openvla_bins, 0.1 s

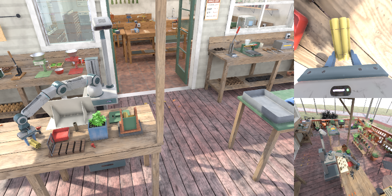R -903 344 1424, 3 86 51, -52 45 -73, 44. Base. Camera 1034, -3 -86 -51

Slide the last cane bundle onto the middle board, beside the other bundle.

130 121 125 129 128 128 78 128 128 128
